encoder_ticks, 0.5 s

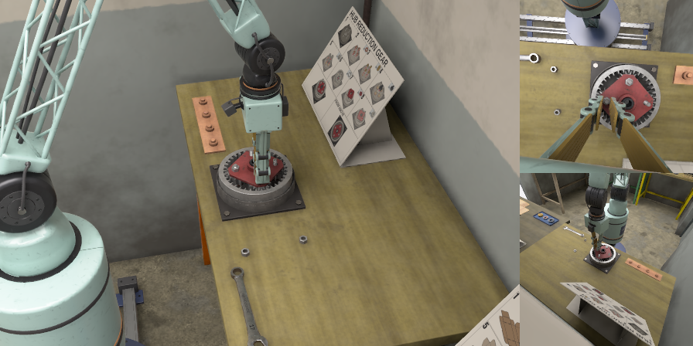R joints 77 23 131 0 26 -163, 153 -531 896, 0 0 -100, 100 -7 0, 16. Torso joints 29. Camera -1043 -289 1938, 74 -15 -65, -21 -98 -1
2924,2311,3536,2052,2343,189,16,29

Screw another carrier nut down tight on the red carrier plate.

2927,2310,3539,2050,2340,534,9,29
